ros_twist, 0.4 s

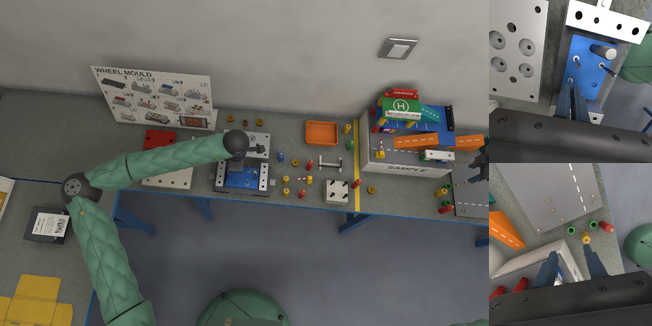R 643 -800 172, 0 0 -100, -96 28 0, 44. L 705 20 84, 0 1 -100, -99 10 0, 5. Base. Camera 280 -7 1248, 35 0 -94, 0 -100 0

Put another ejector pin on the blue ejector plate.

right_twist: {linear: {x: 0.000, y: 0.000, z: 0.000}, angular: {x: 0.00, y: 0.00, z: 0.00}}
right_gripper: {position: 0.044}
left_twist: {linear: {x: 0.000, y: 0.000, z: -0.012}, angular: {x: -0.01, y: 0.00, z: 0.00}}
left_gripper: {position: 0.000}
cmd_vel: {linear: {x: 0.000, y: 0.000}, angular: {z: 0.000}}
